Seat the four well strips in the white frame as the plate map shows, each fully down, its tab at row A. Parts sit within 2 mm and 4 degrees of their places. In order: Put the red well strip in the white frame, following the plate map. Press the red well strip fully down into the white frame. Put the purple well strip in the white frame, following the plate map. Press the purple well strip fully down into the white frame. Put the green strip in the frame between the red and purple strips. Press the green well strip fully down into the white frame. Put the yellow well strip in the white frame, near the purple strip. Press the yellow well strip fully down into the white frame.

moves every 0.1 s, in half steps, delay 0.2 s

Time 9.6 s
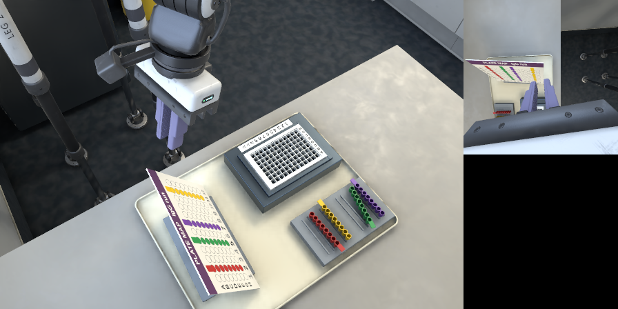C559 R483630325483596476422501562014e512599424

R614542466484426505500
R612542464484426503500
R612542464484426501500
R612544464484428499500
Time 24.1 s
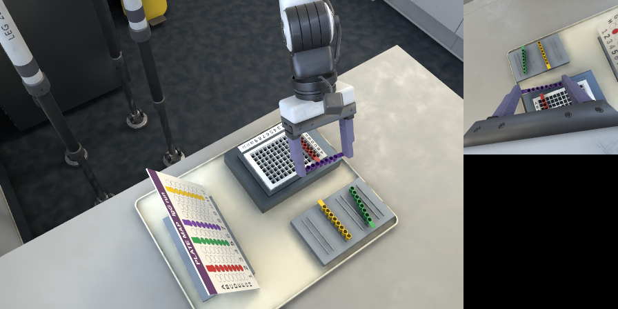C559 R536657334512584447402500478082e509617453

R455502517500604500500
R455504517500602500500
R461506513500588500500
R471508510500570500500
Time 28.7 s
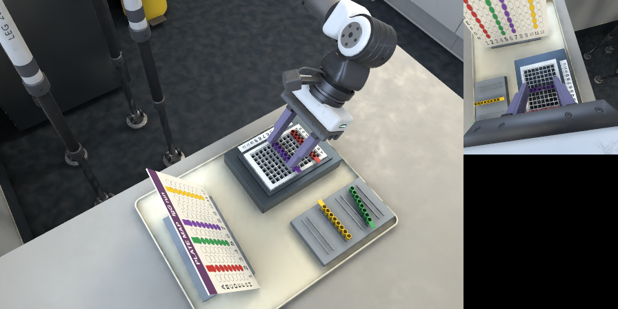C559 R520660341454584470446500584049e511626440

R498528498
R498526498
hold
hold
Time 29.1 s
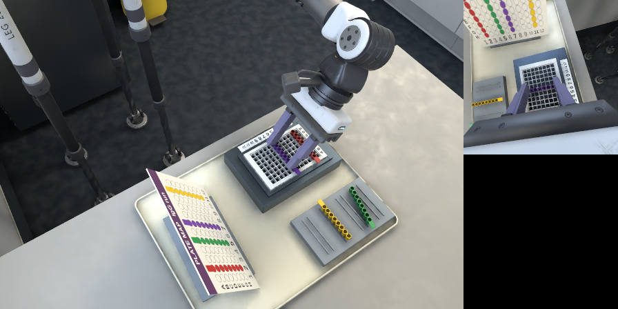C559 R520662341454583470446500584049e511627440

R500510498
R504494500502498498500
R514488493500486498500
R529486482500470498500
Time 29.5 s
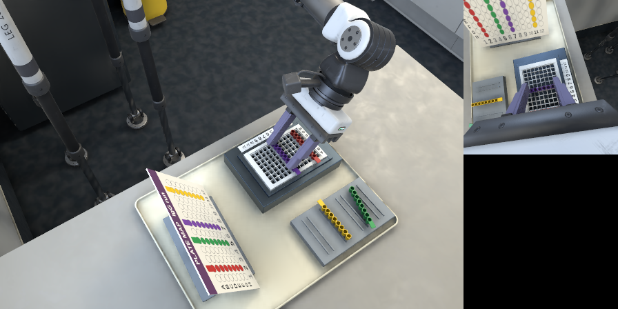C559 R521662341454584471446500584049e511626440

R550492467500446500500
R569498455500424500472
R579500451500414500500
R581500448500412500500
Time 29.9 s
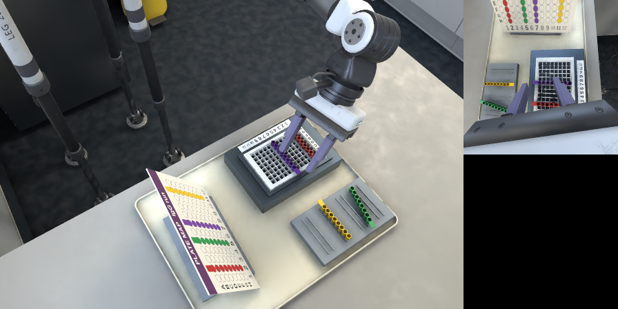C559 R531660335468584456418500558049e511624441

R581500446500412500500
R577502449500414500500
R565504457500428500500
R550506467500444498500
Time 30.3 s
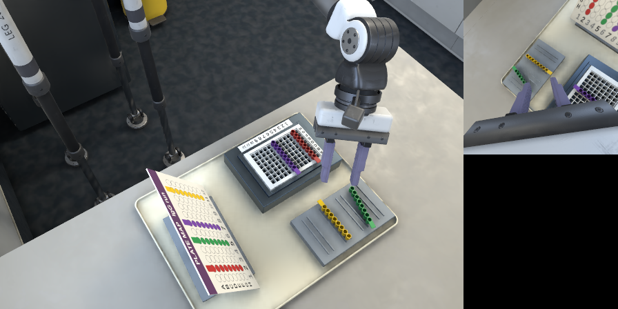C559 R548660324501584446400499497025e512618439

R531506480500466498500
R513502491500484500500
R504502498500494500500
hold
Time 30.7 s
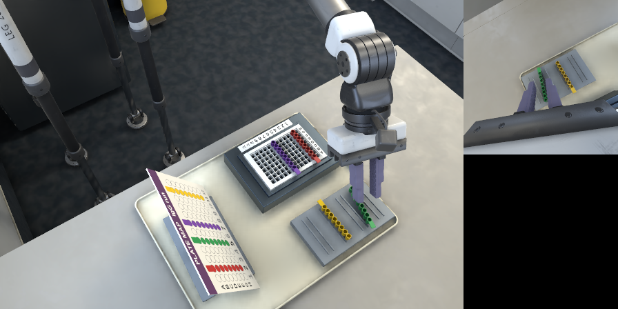C559 R556661319516584448405499469021e513615434

hold
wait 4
R498510500
R494520500
R496526500
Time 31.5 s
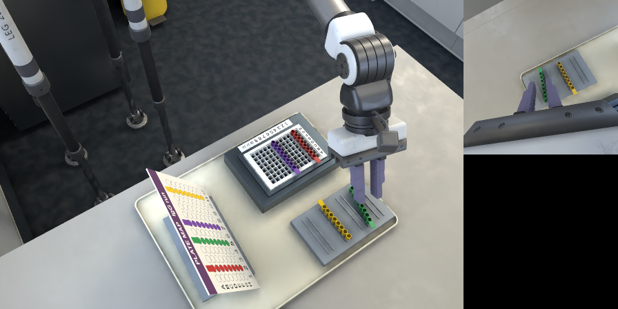C559 R555661319517584448405500469021e513615434

R500524500e500522498
R502518502
R500512500
R500506500
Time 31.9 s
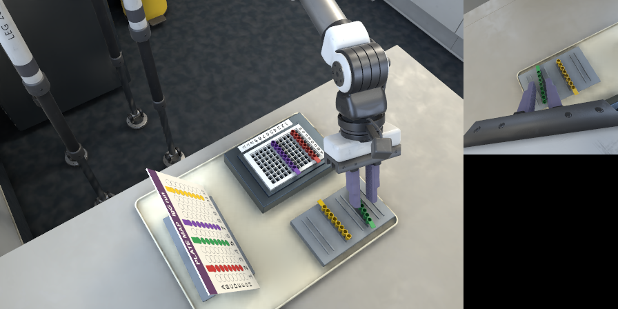C559 R555666319517584448405500469021e512618434

R500502500
R500500500500498500486
hold
hold
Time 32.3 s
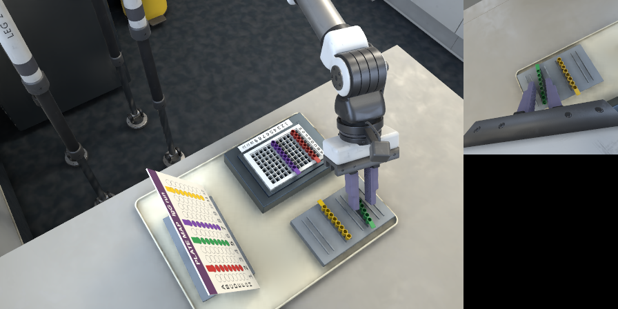C559 R555667319517584448405500469021e512619434

hold
hold
hold
R500500500500500500497
hold
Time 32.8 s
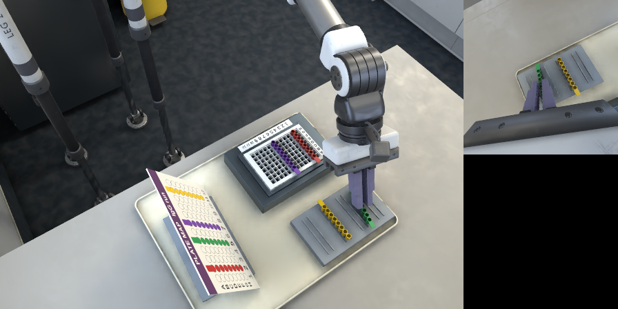C559 R555667319517584448405500468008e512619434

hold
R500492500
R500484500
R500474500
R496468502
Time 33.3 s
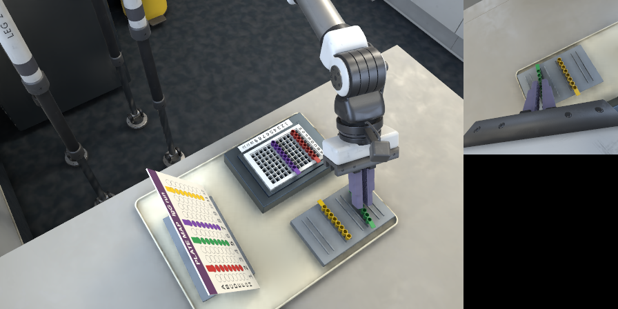C559 R555666319517584448405500468007e512618434

R483464515500496500500
R468468532500492500500
R445476552500486500500
R426488565502482500500
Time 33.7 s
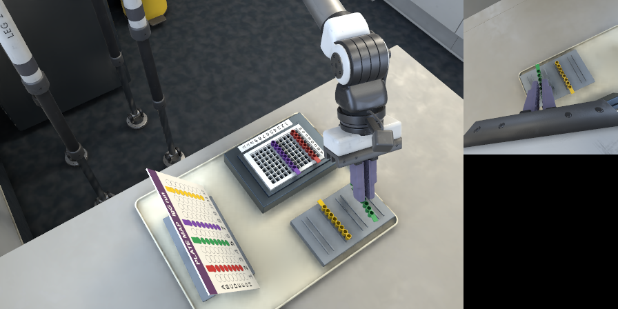C559 R552659321518584448406500466007e512614439

R419498572502480500500
R421504572500480500500
R434508561500482502500
R449510548500486502500
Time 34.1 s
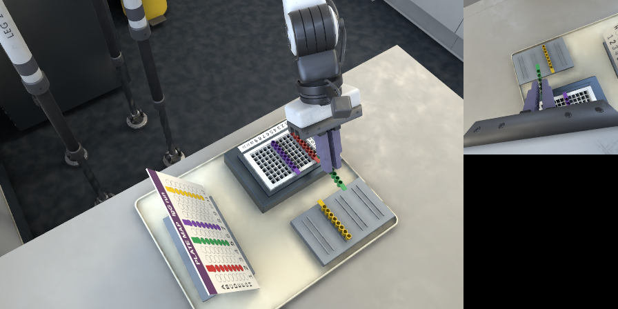C559 R536657335526584452411500454007e508609455

R470508528
R485506513502498500500
hold
hold
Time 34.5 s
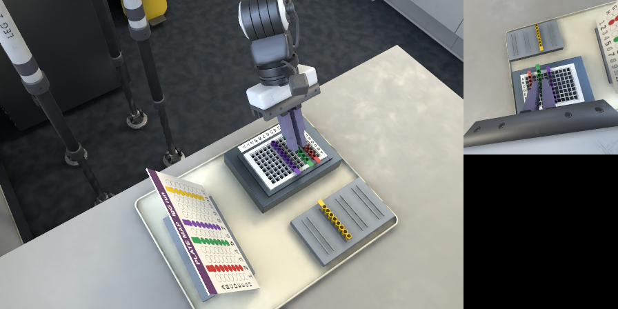C559 R527658344529583453415500447007e505608461

hold
R500502500
hold
hold
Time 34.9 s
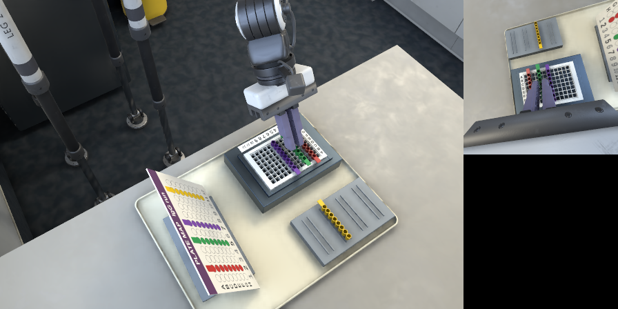C559 R526659344529584454416500446007e505608461

hold
R500504500
R498510498
R498512498
R498510500
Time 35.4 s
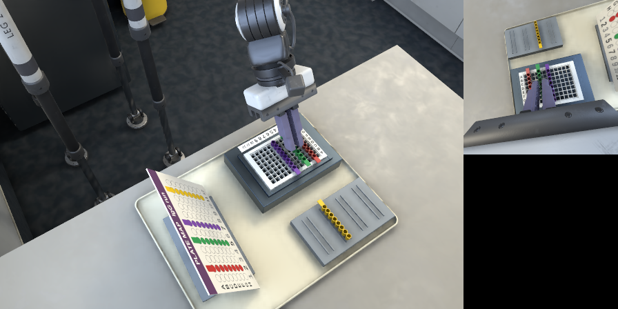C559 R526660344529584454416500446007e505609461

R500508500
R502508500500498500508
R502510500
hold
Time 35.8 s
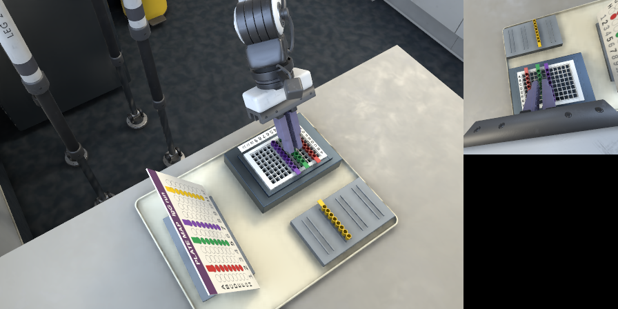C559 R526661344530584454416500446007e505609461

hold
R500502498
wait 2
R500494498
R500488498
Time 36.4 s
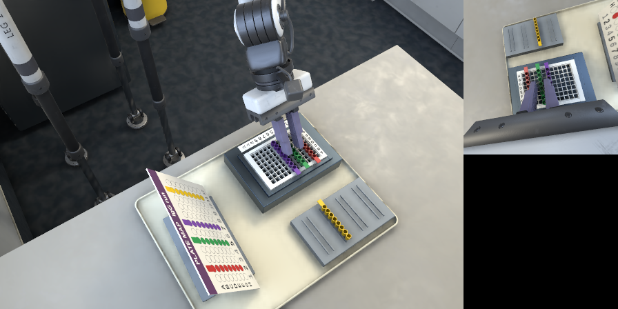C559 R526662344530584454416500446015e505610461

R502488496
R504494494
hold
hold
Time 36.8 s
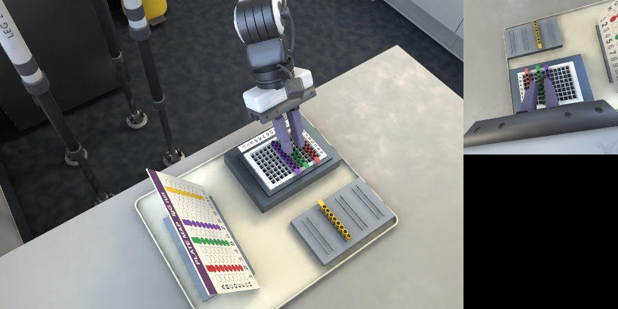C559 R526660343530584454416500446015e506609460

R500500500500500500485
hold
hold
hold
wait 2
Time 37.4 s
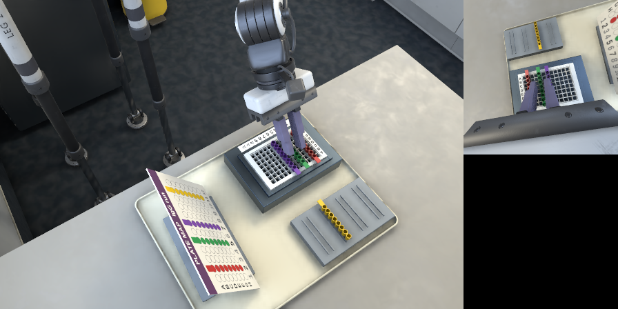C559 R527660343530584454416500446010e506609460

R500502500
R502508500
R502514500
R502520500
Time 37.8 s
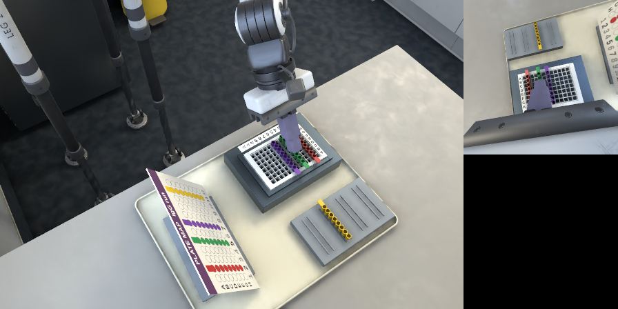C559 R527660343530584454416500446000e506609460

R502526498
R502526498
R502530498
hold
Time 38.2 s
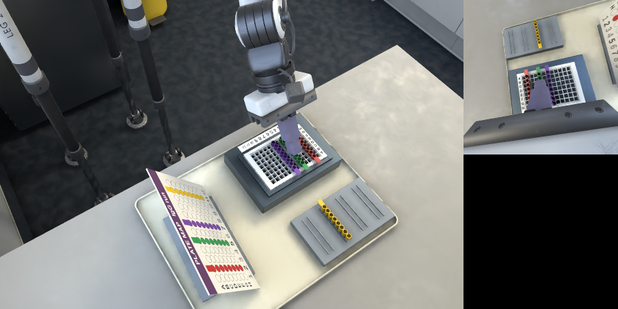C559 R527662342530583453416500446000e506610460

hold
R500514500
R500498500
R504490496502490502500
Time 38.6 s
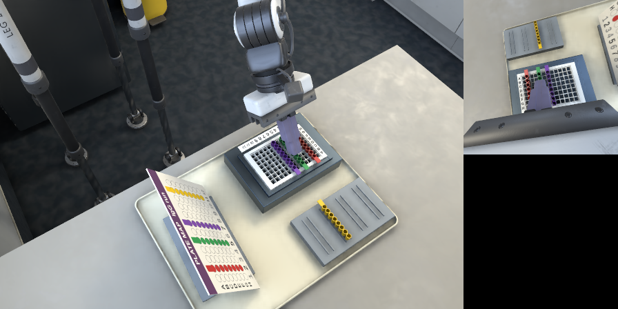C559 R527662342531583453416500446000e506610460

R507486485500476502500
R516490469500452502500
R525498452502430500540
R528500446502418500540
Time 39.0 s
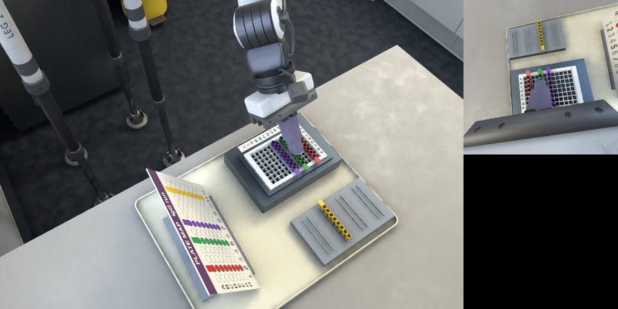C559 R528660341535584458424499435000e508608453

R528500444500414500540
R528500446500414500540
R528500446500414500540
R528502446500416500540
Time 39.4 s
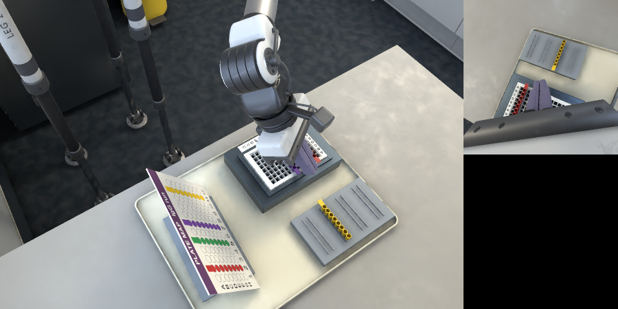C559 R535660329552584486474500403015e513606423

R526506446502418500540
R521508456502430500540
R516508467500448500529
R511506481500468500500
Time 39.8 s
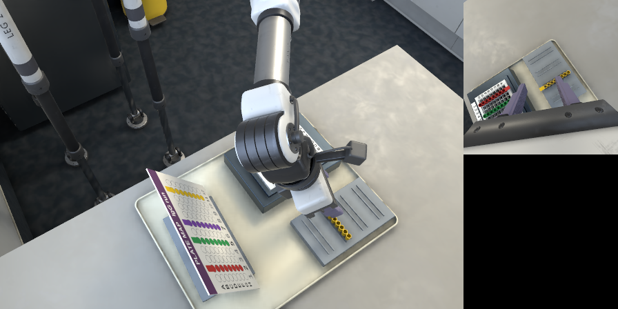C559 R541660318550584519535500406072e507608394

R505506490500486498500
R502504496500496498500
hold
hold
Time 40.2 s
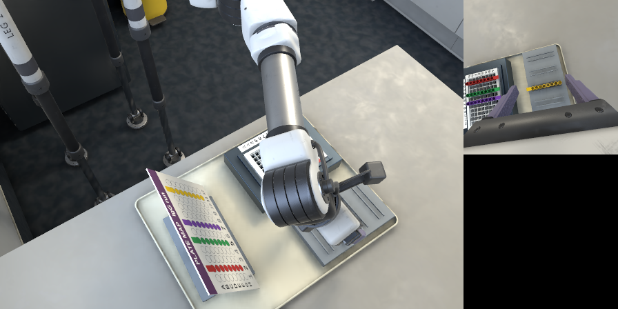C559 R543662314546584529554500416094e504609386

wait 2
R504510502
R506518502
R506522500
R502522498
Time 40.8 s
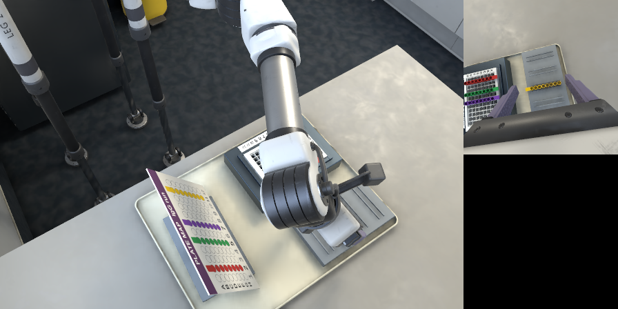C559 R544663314546584529554500416094e504610386

R500518500
R500510500
R500504500
hold
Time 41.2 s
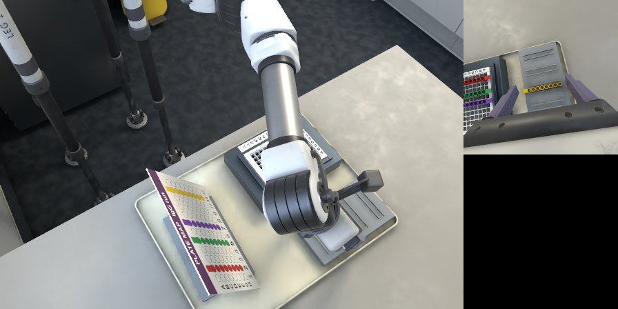C559 R544667314546584529554500416094e504612386

R500500500500500500484
hold
hold
hold
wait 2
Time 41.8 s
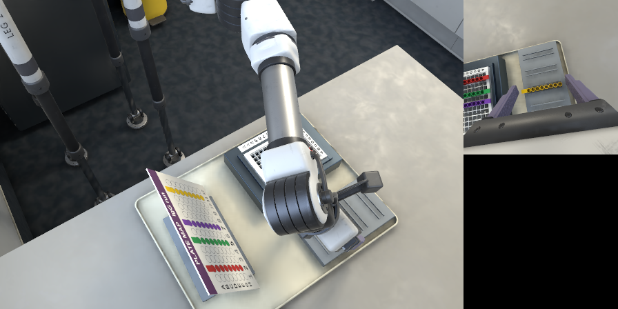C559 R544667314546584529554500416087e504612386

hold
R500500500500500500495
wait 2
R500494500
R500484500
R500474500
R498468502500504500500
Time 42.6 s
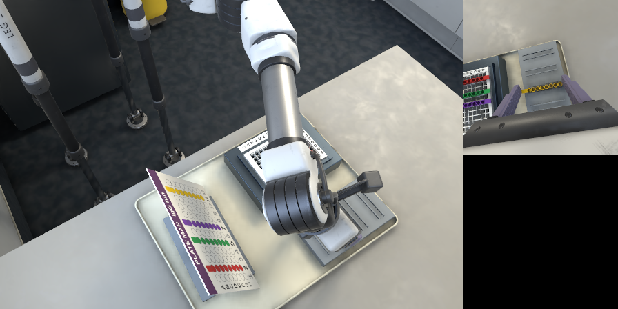C559 R544666314546584529554500416082e504611386

R492466505500520500500
R487468509500540500500
R481478517500568500500
R473488522500590500500
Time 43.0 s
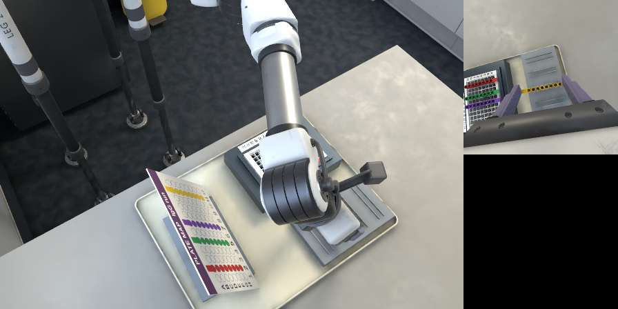C559 R543660314549584524544500410082e507607392

R468496526498602500500
R466498526498604500500
R468500524500604500500
R468500524500604502500
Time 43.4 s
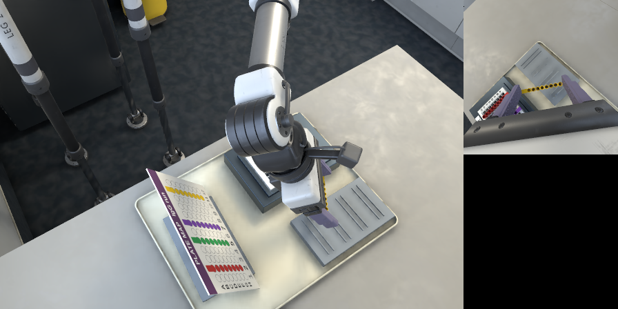C559 R537657319554584488479500402082e512604420

R468500524500602502500
R467500522498600500500
R469500520498596500500
R471500520498592500500
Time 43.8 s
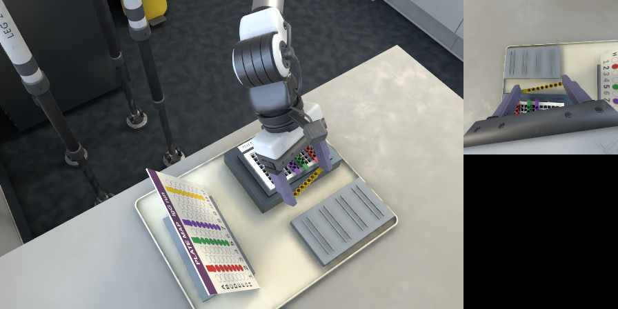C559 R529657325530584455417500445082e511608443

R473500522500592500500
R471500522500594500500
R467502522500596500500
R465504520500598500500
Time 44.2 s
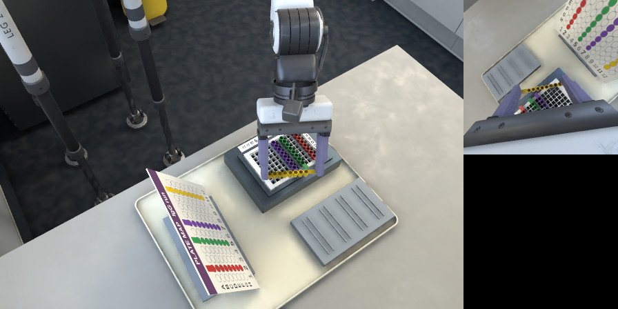C559 R522657329495584446401500511082e510617449

R467506520500594500500
R473506518500578500500
R483508513500554500500
R490506507500530500500
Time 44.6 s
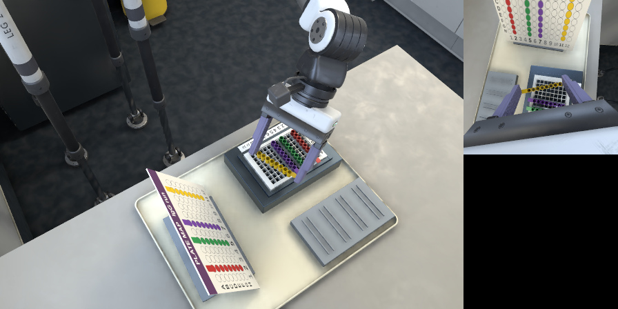C559 R515658334461584462431500572082e511622440

R496504502500512500500
R500502500500504498500
hold
hold
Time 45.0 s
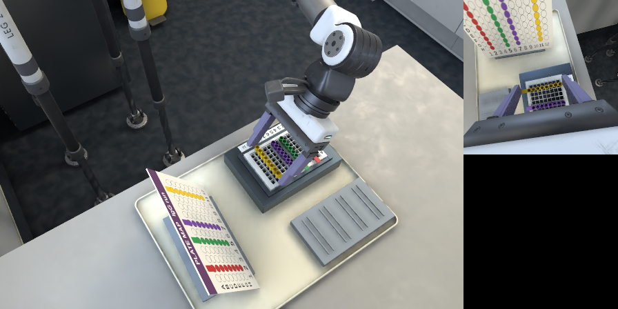C559 R514659335454584471446500584082e512622437

hold
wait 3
R502506502
R502510502500498500500
R502512500
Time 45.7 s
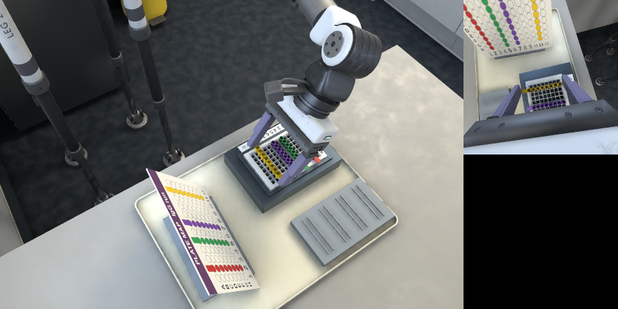C559 R514660335454584471447500585082e512623437

R500512500
R500510500
R500508500500500500510
R500510500500500500508
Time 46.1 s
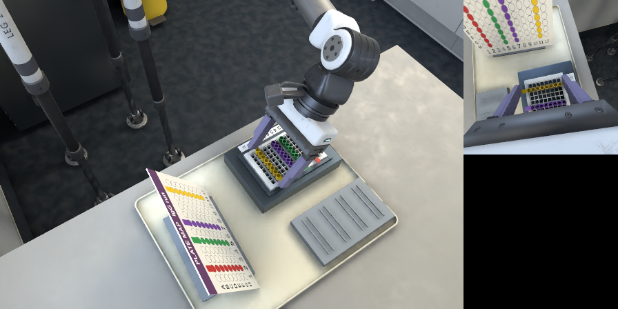C559 R514661335454584470446500584082e512624437

hold
hold
hold
R498498500
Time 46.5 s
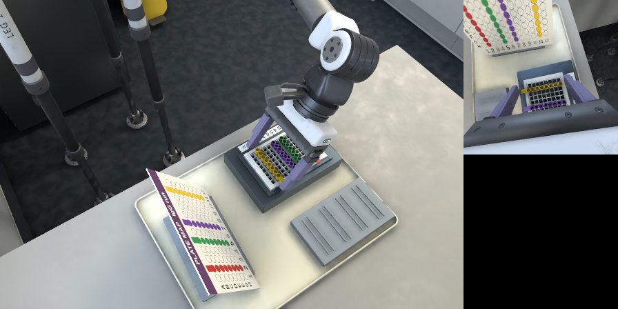C559 R514663335454584470446500584092e512624437

hold
hold
hold
R500488500
R500480500
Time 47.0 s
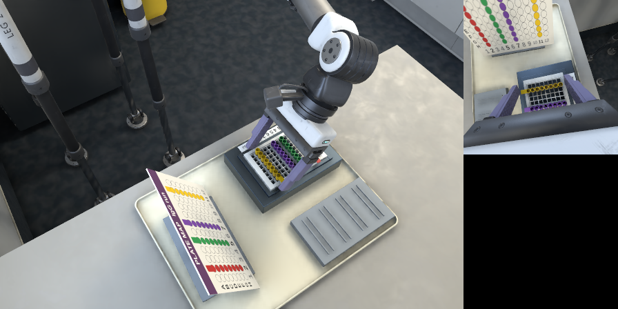C559 R514663335454584470446500584090e512624438

R498484504
R497494508
R496500506
hold
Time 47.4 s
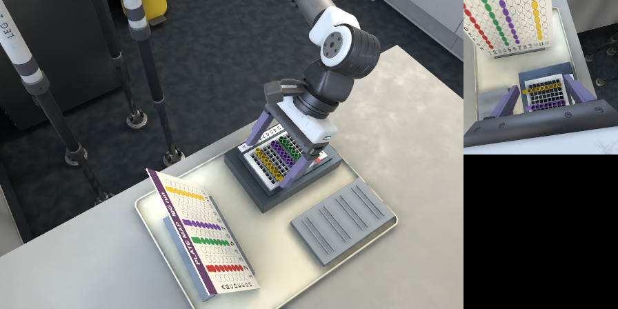C559 R513660336454584470446500584090e512623438

hold
R500500500500500500460
R500500500500500500460
R500500500500500500460
hold
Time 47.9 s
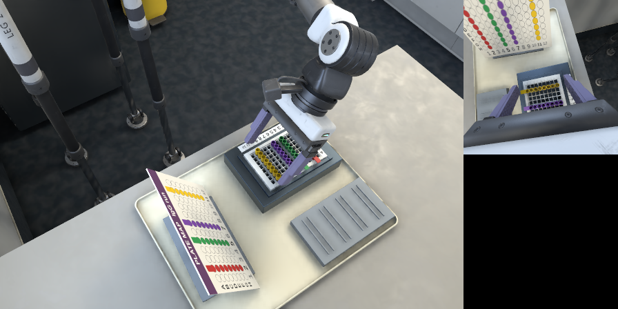C559 R513660336454584470446500584090e512623439

R500500500500500500472
hold
hold
hold
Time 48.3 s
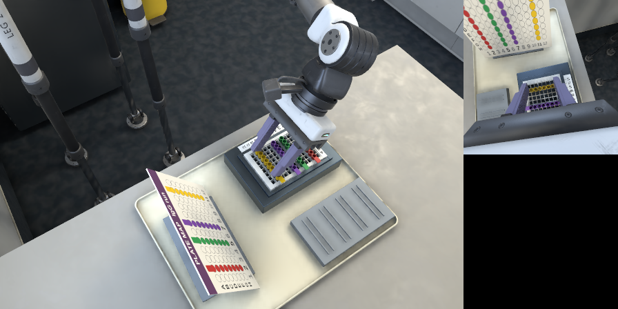C559 R513660336454584470446500584049e512623439

hold
R500506500
R500514500
R498520498
R496526498
R496528498
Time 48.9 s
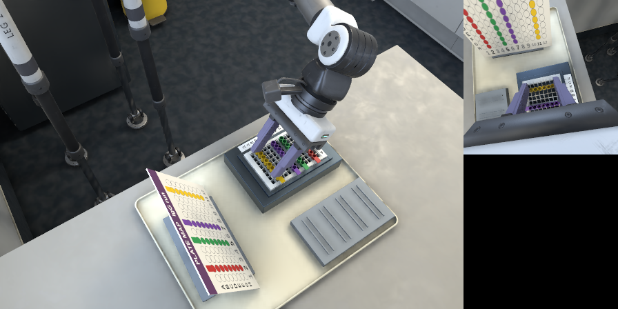C559 R513661336455584470446501584049e511624439

R498526498
R498528498
hold
hold
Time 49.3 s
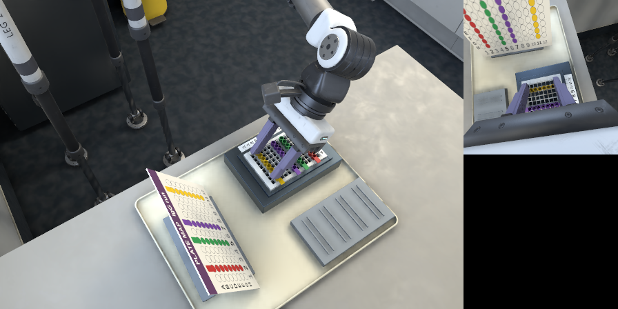C559 R513662336454583470446501584049e511625438

R500506500
R502486500
R504470502
R507458508
R523454516500500500500
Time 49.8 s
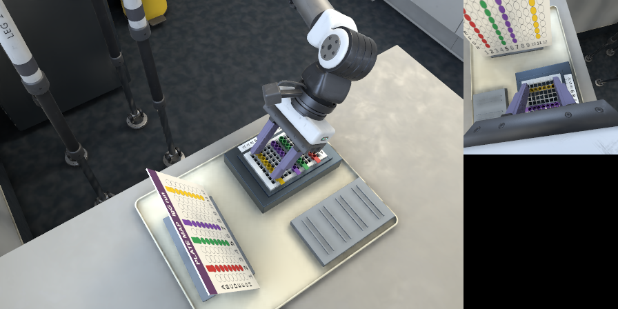C559 R513660336454584470446500584049e512623438

R540456523500500500540
R542458523500500500540
R534462522500500500540
R519474513500502500540
